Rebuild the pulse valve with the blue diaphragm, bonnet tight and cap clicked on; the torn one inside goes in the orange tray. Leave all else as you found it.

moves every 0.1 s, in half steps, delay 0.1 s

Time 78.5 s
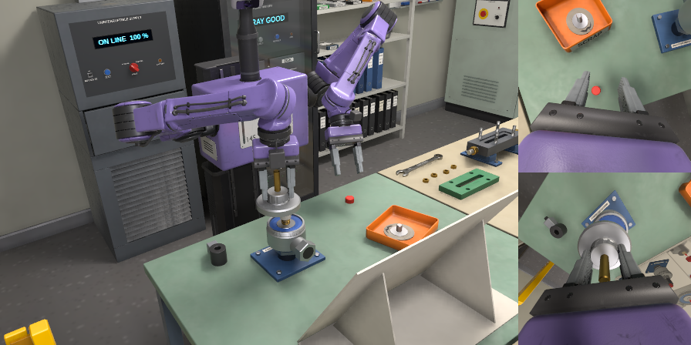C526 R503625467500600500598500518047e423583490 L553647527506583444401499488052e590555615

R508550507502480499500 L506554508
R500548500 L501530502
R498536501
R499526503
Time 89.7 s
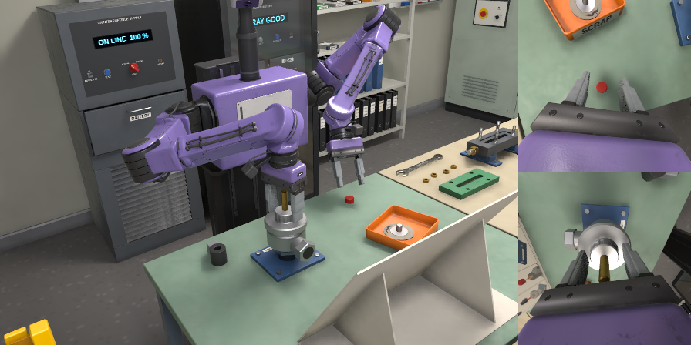C526 R504637468500600500415500553062e425604485 L554654528508583444401500486052e591556609

R500500500500356500500
R500498500500356500500
R500498500500356500500
R500498500500356500500e497482503
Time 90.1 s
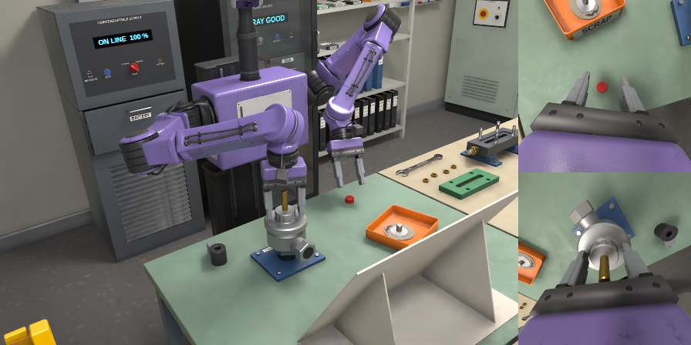C526 R504637468499600500405499468062e424599486 L554654528508583444401500486052e591556609

R500500500502356499500
R500500500502356499500
R500500500502358499500
R500500500499358498500
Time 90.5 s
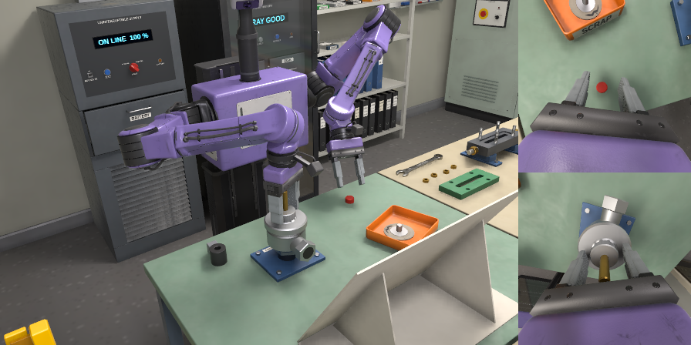C526 R504637468500600500465500406062e423595486 L554654528508583444401500486052e591557610

R500500500500356500500e497486503
R500498500500356500500
R500498500500356500500
R500500500500356500500
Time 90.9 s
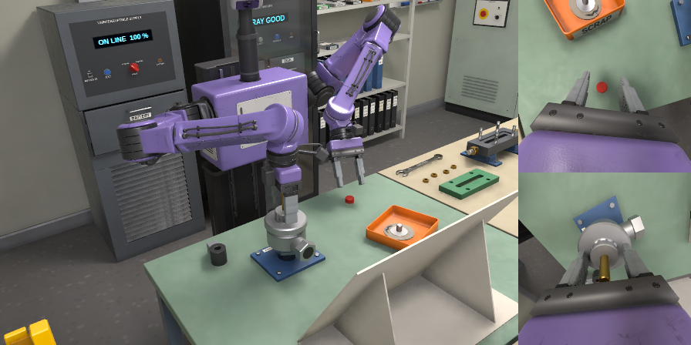C526 R504637468500600500551500414062e423592487 L554654528508583444401500486052e591557610

R501500502500356500500
R501500502500356500500
R501500502500356500500e501490502
R500500500500364500500
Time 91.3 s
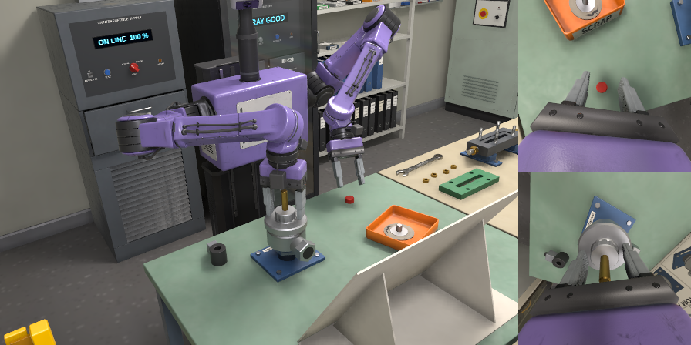C526 R504637468500600500599500485062e423589488 L554654528508583444401500486052e591557610

R500500500500406500500
R499500498500454500500
hold
R500498500
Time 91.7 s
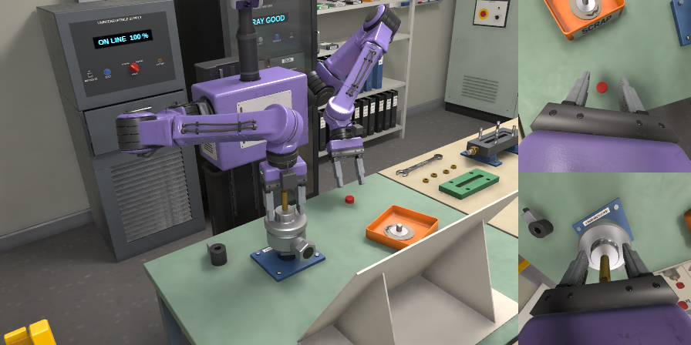C526 R504637468500600500596500526062e422588488 L554654528508583444401500486052e591557610

hold
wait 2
R500500500500500500460
R500500500500500500460
R500500500500500500460
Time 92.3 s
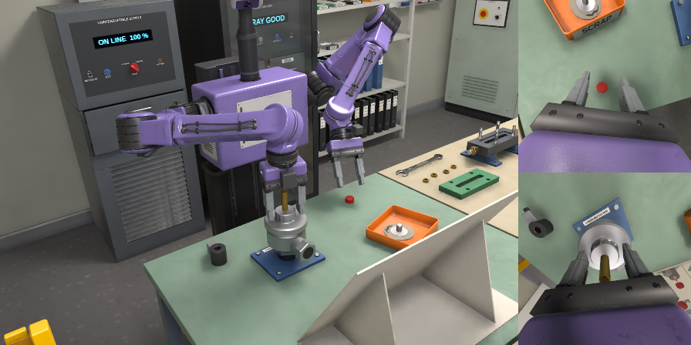C526 R504637468500600500597500526047e423588488 L554654528508583444401500486052e591557610

R500500500500500500490
R500500500500526500490
R500500500500572500490
R500500500500616500500
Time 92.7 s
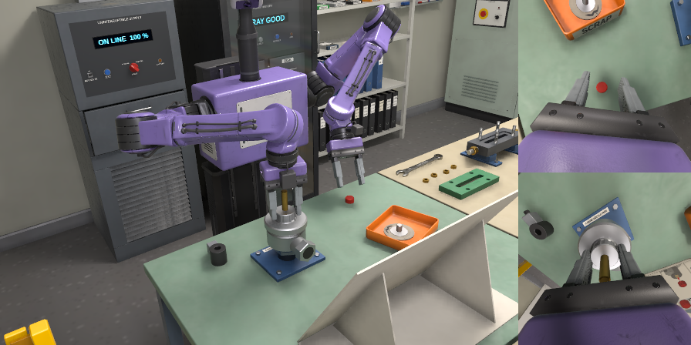C526 R504637468500600500599500511048e423589488 L554654528508583444401500486052e591557610

R500500500500638500500
R500500500500642500500e502520495
R500500500500644500500
R500500500500644500500
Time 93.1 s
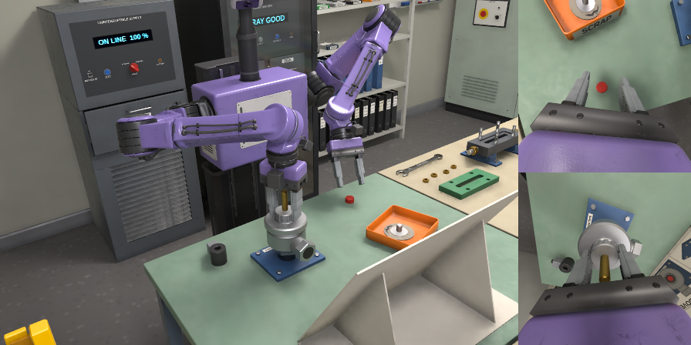C526 R504637468500600499573500432048e423592487 L554654528508583444401500486052e591557610

R500500500500644500500
R500500500500644500500
R500500500500644500500e500522496
R500500500500644500500
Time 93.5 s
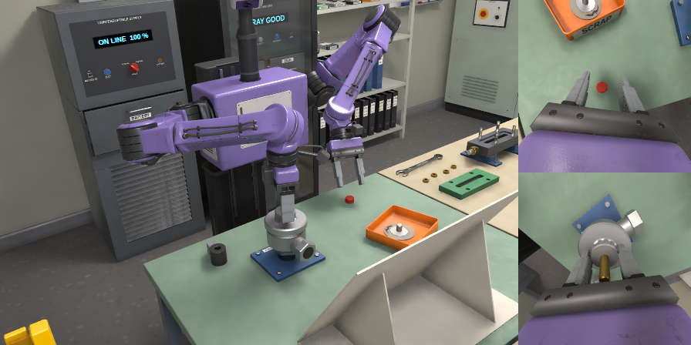C526 R504637468500600500493500400048e423594487 L554654528508583444401500486052e591557610

R500500500500642500500
R500500500500642500500
R500500500500644500500
R500500500500644500500
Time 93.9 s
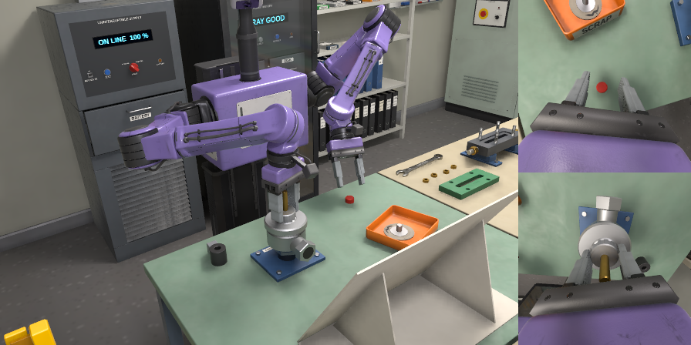C526 R504637468500600500418500442048e424598486 L554654528508583444401500486052e591557610

R500500500500644500500e505528496
R500500500500642500500
R500500500500644500500
R500500500500644500500
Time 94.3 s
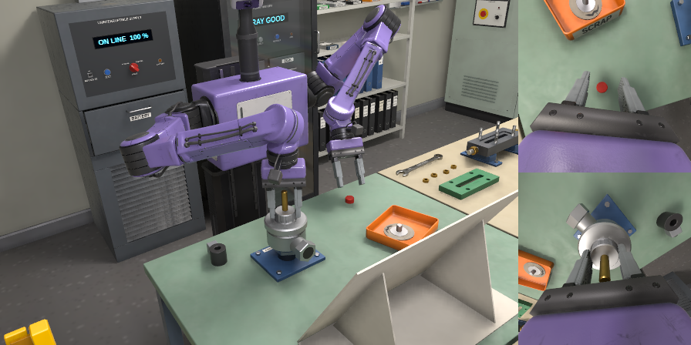C526 R504637468500600500404500527048e424602485 L554654528508583444401500486052e591557610

R500500500500644500500
R500500500500642500500
R500500500500642500500
R500500500500616500500e507524497
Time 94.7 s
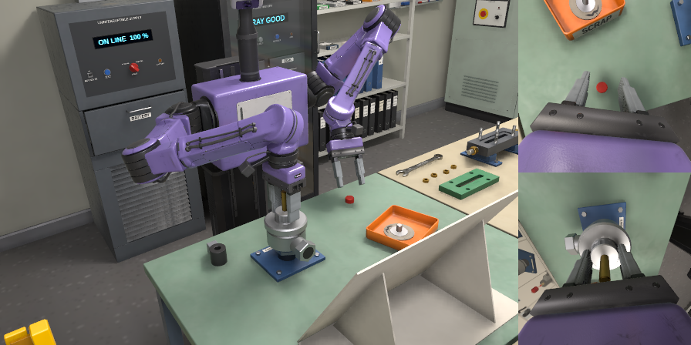C526 R504638468500600500460500592048e425606485 L554654528508583444401500486052e591557610

R500500500500570500500
hold
R500500500500506500500
hold
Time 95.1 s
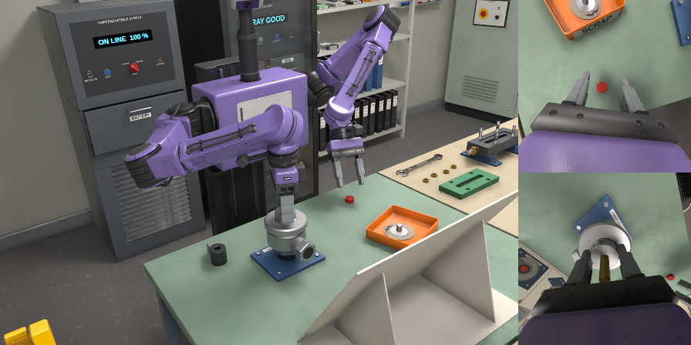C526 R504638468500600500490500599048e426608485 L554654528508583444401500486052e591557610

hold
R500500500500500500514
hold
hold
hold
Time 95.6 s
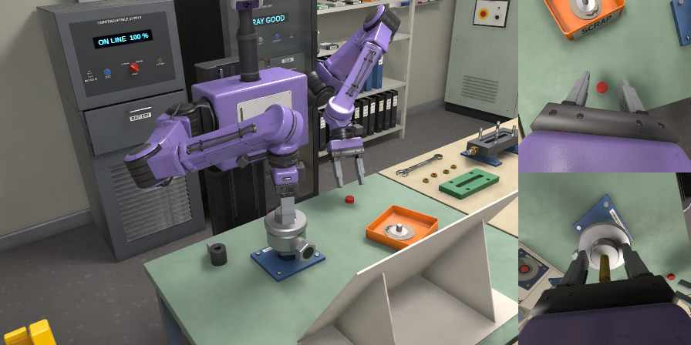C526 R504638468500600500490500599062e426608485 L554654528508583444401500486052e591557610

R500500500500474500500
R500500500500426500500
R500500500500384500500
R498500501500362500500
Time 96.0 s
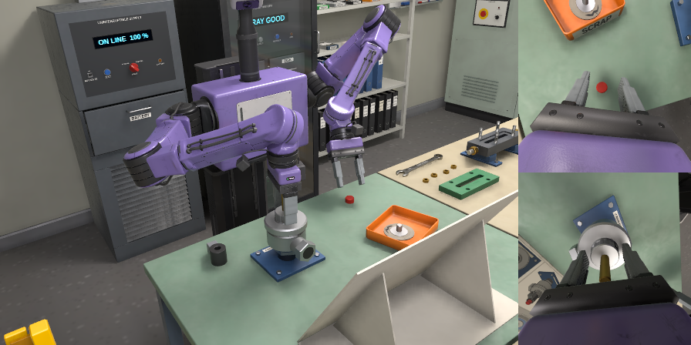C526 R504638468500600500455500589062e425606485 L554654528508583444401500486052e591557610

R498498501500358500500
R500498500500356500500e496482502
R500498500500356500500
R500500500500356500500
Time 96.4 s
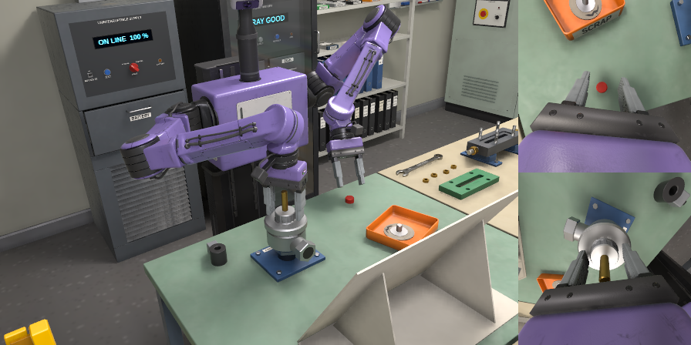C526 R504638468499600500403499522062e425602485 L554654528508583444401500486052e591557610

R500500500499356498500
R500500500500356500500
R500500500500356500500
R500500500500356500500
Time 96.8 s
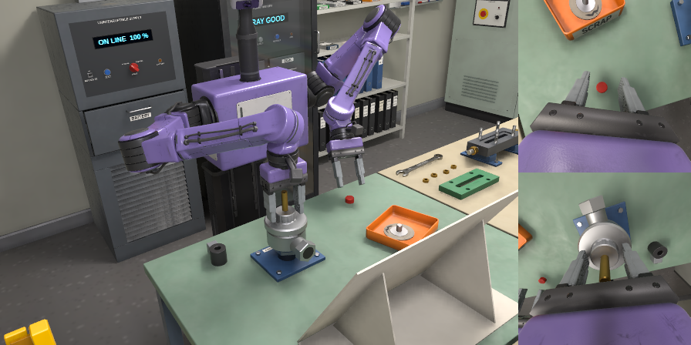C526 R504638468499600500421499439062e424597486 L554654528508583444401500486052e591557610

R500500500500356500500
R500498500500356500500e497484503
R500498500500356500500
R500500500502356499500
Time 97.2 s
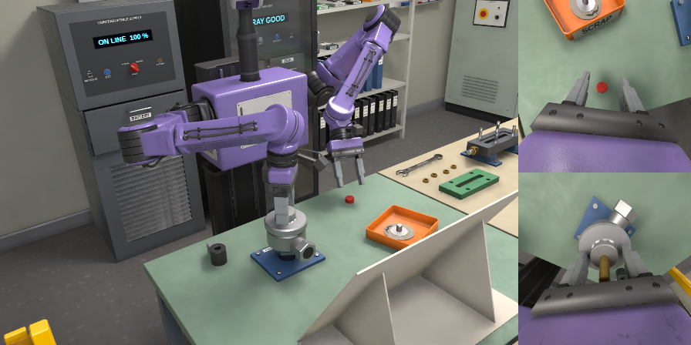C526 R504638468500600499498499400062e423594487 L554654528508583444401500486052e591557610

R500500500502356499500
R500500500500358500500
R500498500500358500500e499488503
R500500500500356500500
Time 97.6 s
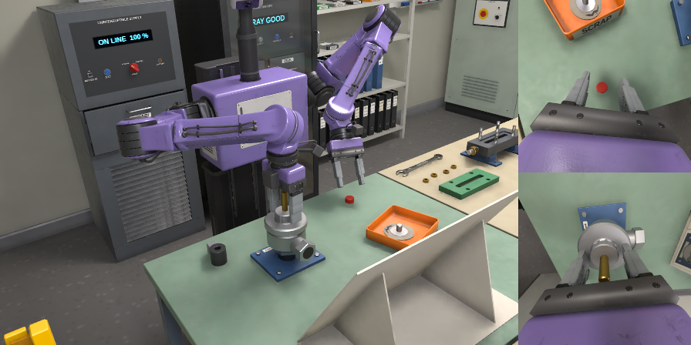C526 R504638468500600500576500435062e423591487 L554654528508583444401500486052e591557610

R500500500500356500500
R500500500500356500500
R501500502500382500500
R501498502500430500500
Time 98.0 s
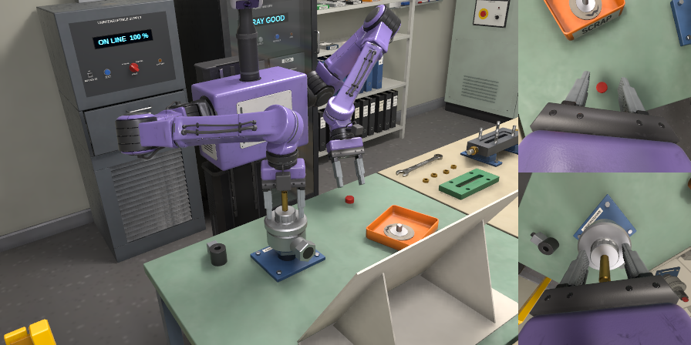C526 R504638468500600500599500515062e423588488 L554654528508583444401500486052e591556610

hold
hold
R499500498500500500500
hold
hold
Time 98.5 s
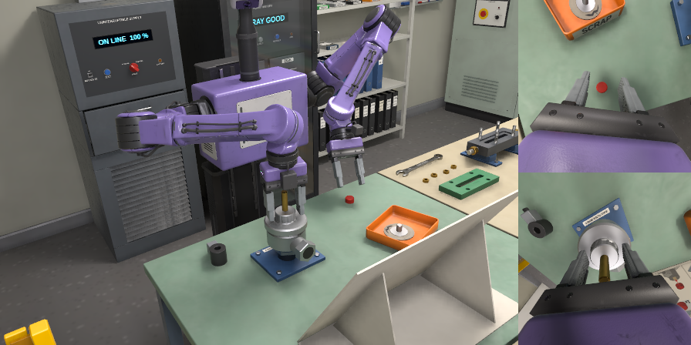C526 R504638468501600500596500526062e423588488 L554654528508583444401500486052e591556610

R500500500500500500460
R500500500500500500460
R500500500500500500460
R500500500500500500490
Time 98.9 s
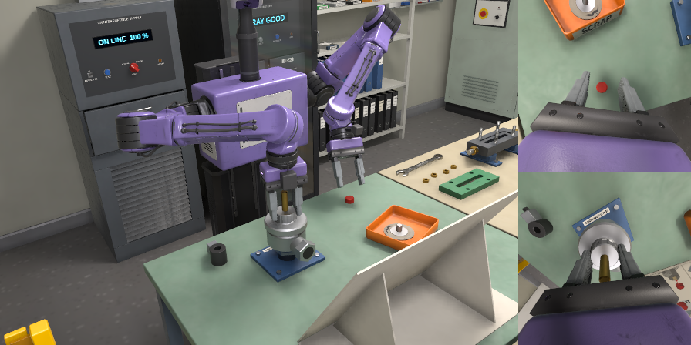C526 R504638468501600500596499526047e423588488 L554654528508583444401500486052e591556610

R500500500500526500490
R500500500500574500490e501512497
R500500500500616500500
R500500500500638500500
R500500500500642500500
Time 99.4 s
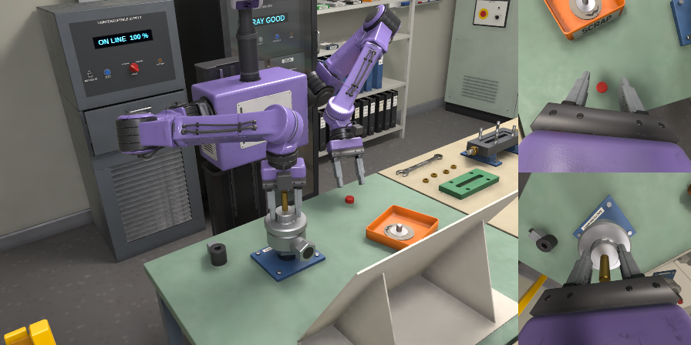C526 R504638468500600500598499480047e423590488 L554654528508583444401500486052e591557610

R500500500500644500500e502518495
R500500500500644500500
R500500500500644500500
R500500500500644500500
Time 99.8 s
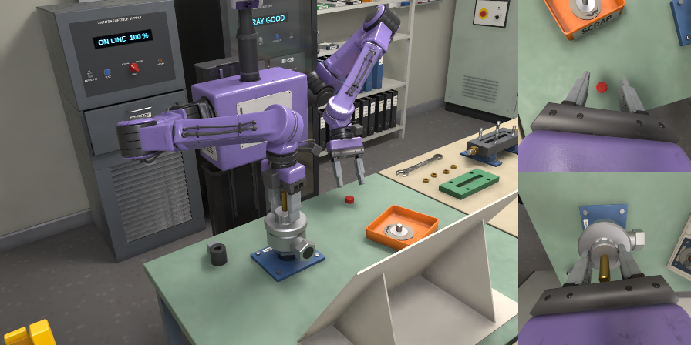C526 R504638468500600499546499411047e423593487 L554654528508583444401500486052e591557610

R500500500500644500500
R500500500500644500500e500524496
R500500500500642500500
R502500499500642500500
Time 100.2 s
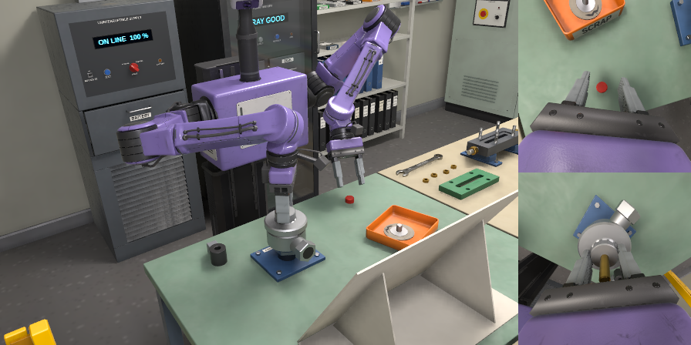C526 R504638468500600500460500408047e423596486 L554654528508583444401500486052e591557610

R502500499500644500500
R502500499500644500500
R500500500500644500500
R499500498500642500500e503528497
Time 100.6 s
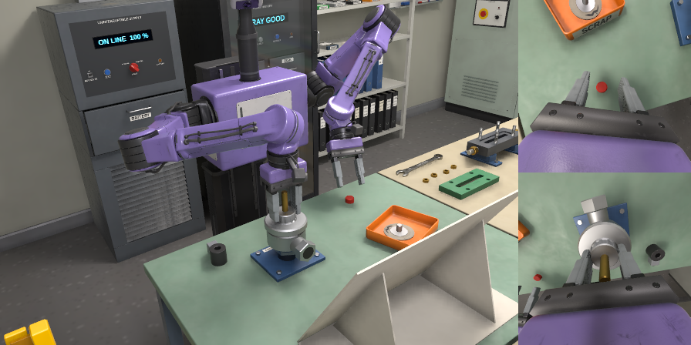C526 R504638468500600500404500472047e424600486 L554654528508583444401500486052e591557610

R499500498500644500500
R499500498500644500500
R499500498500644500500
R499500498500644500500
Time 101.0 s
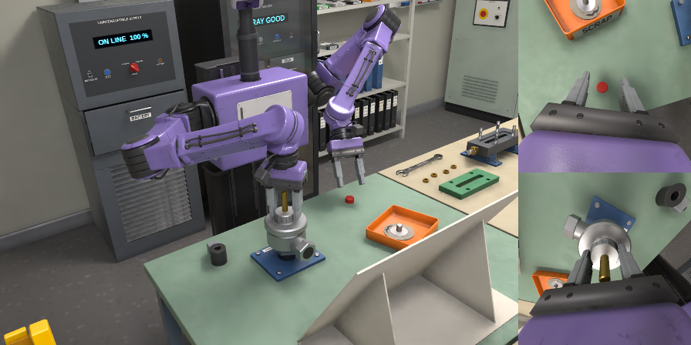C526 R504638468500600500418500557047e425604485 L554654528508583444401500486052e591557610

R499500498500644500500
R500500500500620500500
R500500500500576500500
hold
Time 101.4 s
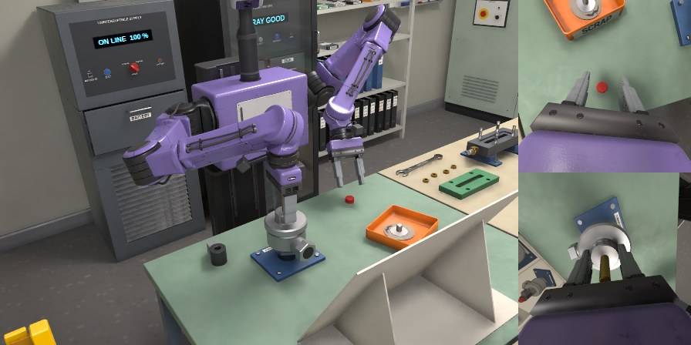C526 R504638468500600500480500598047e426608485 L554654528508583444401500486052e591557610

hold
R500500500
hold
R500500500500504500522
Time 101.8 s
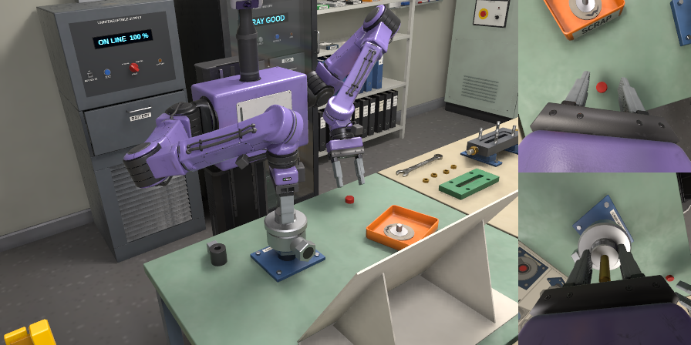C526 R504638468500600500488500599048e426608485 L554654528508583444401500486052e591557610

hold
hold
hold
R500484500
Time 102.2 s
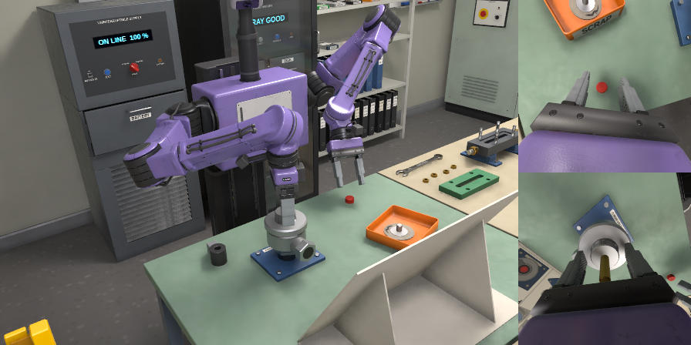C526 R504638468500600500489500599070e426608485 L554654528508583444401500486052e591557610

R500458500
R496426500497492499500
R485402500493476499500
R458404500488450497500
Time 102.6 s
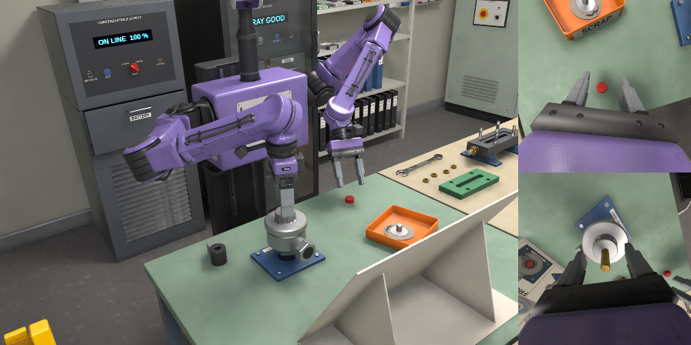C526 R503627467501600499485501599070e426601485 L554654528508583444401500486052e591557610

R420426499480424496500
R390464500476402496500
R374492499471388500500
R376522498467382504500
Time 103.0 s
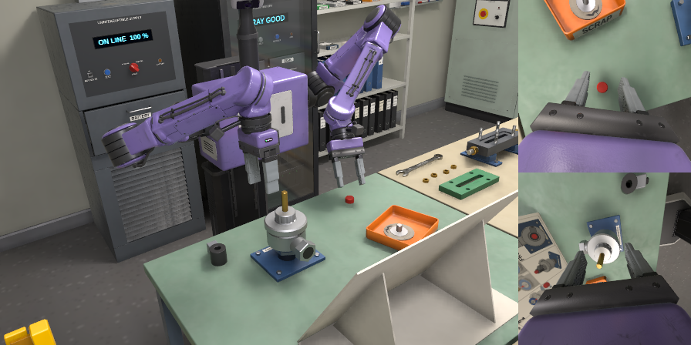C526 R487618467507599487436515576070e407597491 L554654528508583444401500486052e591557610

R387546499461380511500
R405572500459382517500
R424594498456384520500
R444610497458392524500
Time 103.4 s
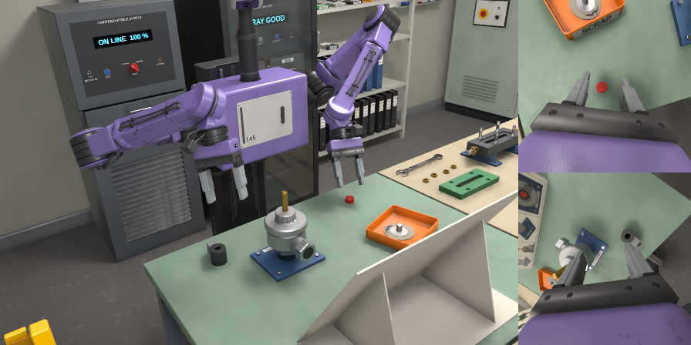C526 R469629467515594470402519509070e384604506 L554654528508583444401500486052e591557610

R463620497460402523500
R480610500468422521500
R493592499476448515500
R498562501486472509500
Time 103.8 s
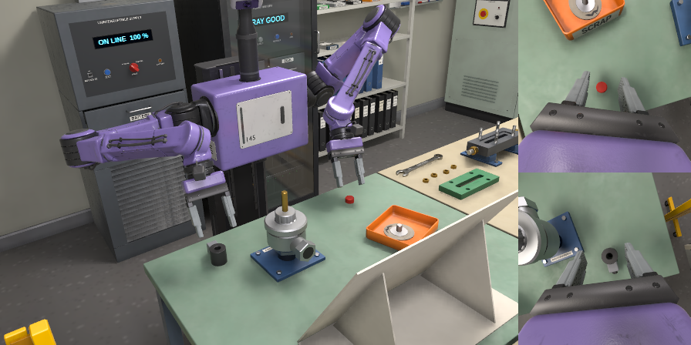C526 R464649466522589460410502457070e374608519 L554654528508583444401500486052e591557610

R500532500
hold
hold
hold
R500524500 L502522499
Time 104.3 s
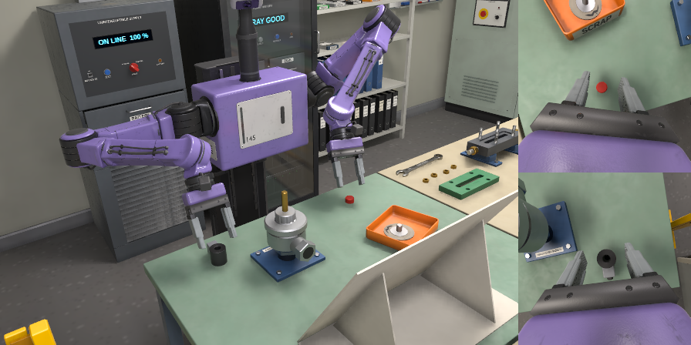C526 R464653466522588459412500452070e373608520 L554654528508583444401500486052e591557610

R499548498 L501544502
R497560499 L501556502
R499552498 L499550503
R500538500 L499536503498500501500
